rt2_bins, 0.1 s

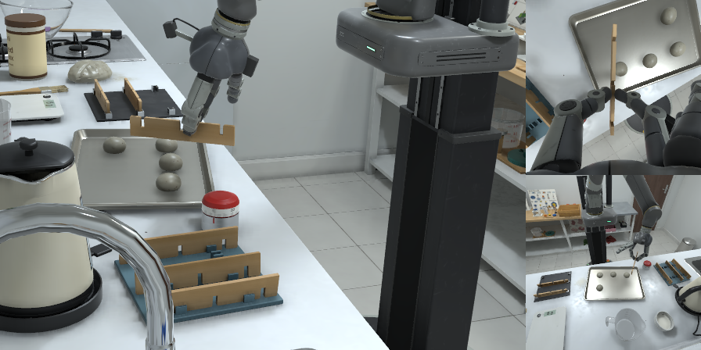R 555 182 153, 23 -25 -94, -60 -80 7, 1, tips 0 -14 176, 30 124 157, 0 11 176, -30 124 157. Camera 1006 1550 643, -36 -85 -38, -93 38 4

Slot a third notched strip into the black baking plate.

0 125 110 129 127 128 120 255 128 128 128 128 128 128 128 128 128 128 128 128
